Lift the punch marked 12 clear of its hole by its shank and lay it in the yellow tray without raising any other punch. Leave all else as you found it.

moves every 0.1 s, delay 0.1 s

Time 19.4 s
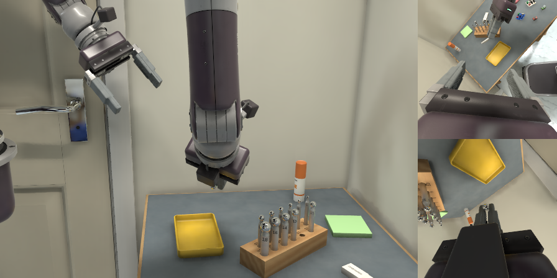C517 R500579434502569572408474528009e491471384 L464543457562573473429538440094e397448440

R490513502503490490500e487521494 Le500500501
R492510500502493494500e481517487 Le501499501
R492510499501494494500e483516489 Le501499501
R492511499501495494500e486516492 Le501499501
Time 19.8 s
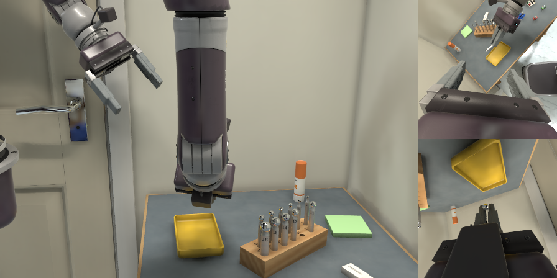C517 R496586436500565576401491508009e487481383 L465543457562573473429538440094e397448440

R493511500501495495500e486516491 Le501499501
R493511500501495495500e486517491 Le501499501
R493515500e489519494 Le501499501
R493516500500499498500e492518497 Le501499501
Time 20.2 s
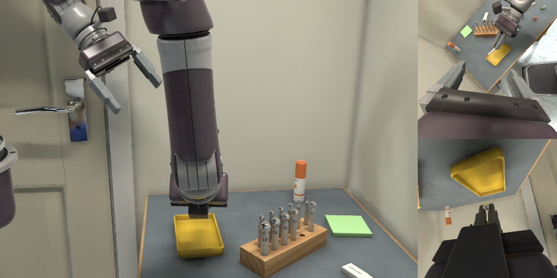C517 R493591436499563577400499500009e481488379 L465543457562573473429538440094e397447441

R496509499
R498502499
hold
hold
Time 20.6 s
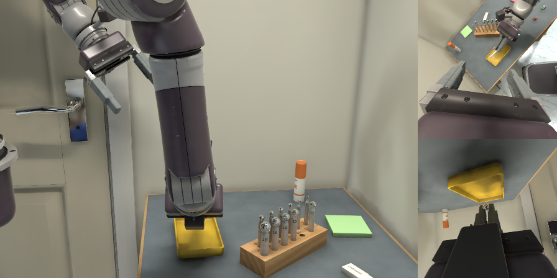C517 R491596436500563577400500500009e479492379 L465543457562573473429538440094e397447441

R500507500
R501515500
R501517499501499500500
R500514499
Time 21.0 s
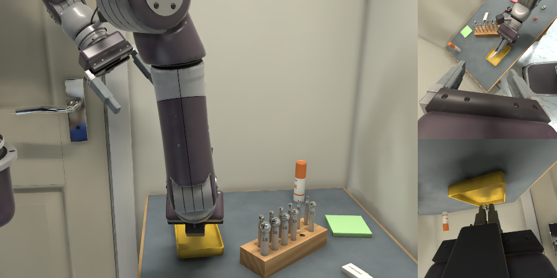C517 R492600436499563578400500499009e479496379 L464543457562573473429538440094e397447441

R499511499500500500500
R499509499
R499505499
hold
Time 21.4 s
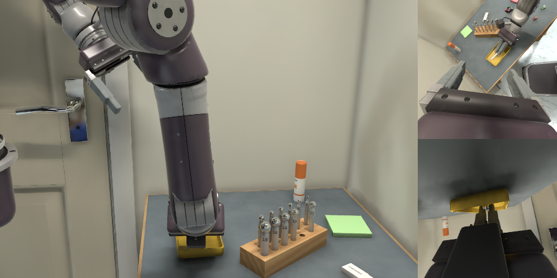C517 R492605436499563578400500499009e480501379 L465543457562573473429538440094e397447441

hold
R499499499500500500511
hold
hold
hold
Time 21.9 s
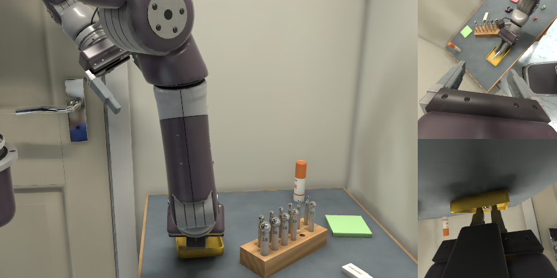C517 R492605436499563578400500499020e480502379 L465543457562573473429538440094e397447441

R500494500
R500484500
R498477497499504504500
R494477493498511510500
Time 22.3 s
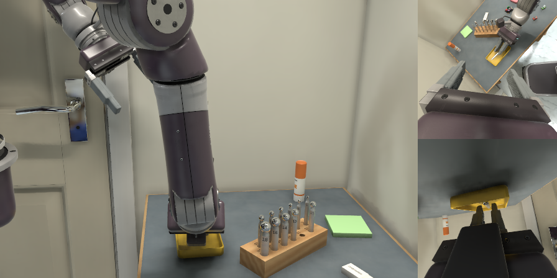C517 R492602436499563578400500499020e480499379 L465543457562573473429538440094e397447441

R492480490497518516500
R493483489497522520500
R495486488498525522500
R497489487498527522500
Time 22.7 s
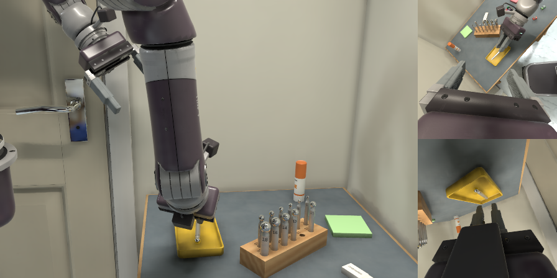C517 R490594432504566575404480522020e476488378 L464543457562573473429538440094e397447441

R499490487498527521505
R500490488499527520500
R501491488500527520504
R502493488501527520500
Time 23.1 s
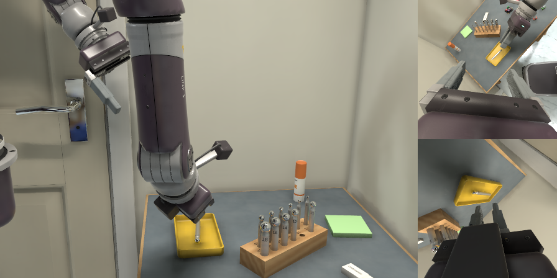C517 R489589427511570570430455556025e474481377 L465543457562573473429538440094e397447441

R503493488502528519506
R503494488502528518500
R503494489502528518506
R504495489503528518500
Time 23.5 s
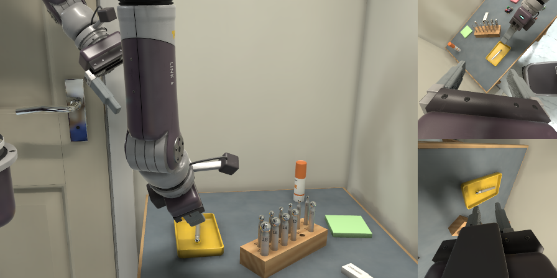C517 R491587422519573565473440575035e472476376 L465543457562573473429538440094e397447441

R505495489504528517506
R505496489504529517500
R505496489504529517506
R505497489505529516500
